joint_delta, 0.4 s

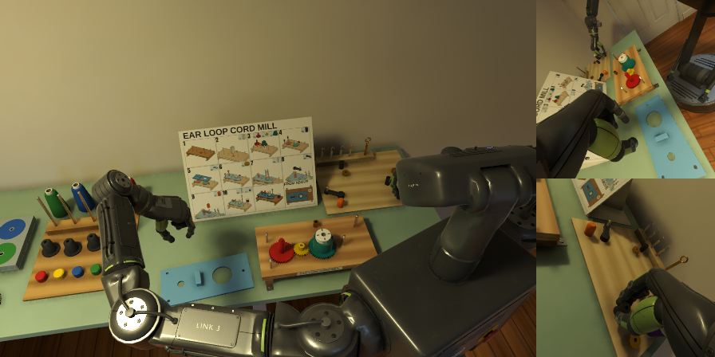R joints 95 84 -122 110 70 -27 16, 425 -376 804, 0 1 -100, 94 34 0, 9, tips 15 33 124, 24 55 125, 7 59 125, -10 40 59, -21 39 54. L joints 83 55 -70 67 118 -100 -84, 488 337 977, -1 0 -100, 19 98 0, 15, tips 15 -26 124, 15 -68 126, 6 -44 74, -10 -40 66, -21 -39 59. Torso joints 379. Base. Camera -144 405 1770, 63 -32 -71, -48 -88 -3

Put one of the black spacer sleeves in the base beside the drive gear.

R503421544560487447532491t502514496i498493497m499493497r499502497l500501498 L500500500500500500500499t500500500i500500500m500500499r500500500l500500500 B500500500
